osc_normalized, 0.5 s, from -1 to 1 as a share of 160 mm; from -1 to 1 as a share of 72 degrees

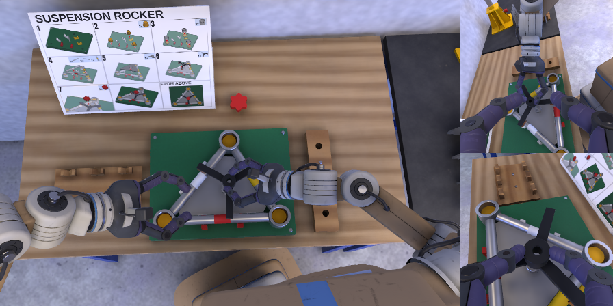R 360 -84 152, 50 58 -65, 76 -65 0, 25, tips 0 -20 146, 0 21 146. L 316 32 383, -15 -76 -63, -89 39 -26, 32, tips 0 25 146, 0 -24 147. Base. Camera 157 18 1159, 25 -12 -96, -44 -90 0

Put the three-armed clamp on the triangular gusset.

[0.004, 0.024, 0.001, 0.000, 0.002, 0.017, 0.84, 0.000, 0.000, 0.000, 0.000, 0.000, 0.000, -0.004, -0.001, 0.001, 0.000, 0.000, 0.000, 0.49, 0.000, 0.000, 0.000, 0.000, 0.000, 0.000, 0.000, 0.000, 0.000]
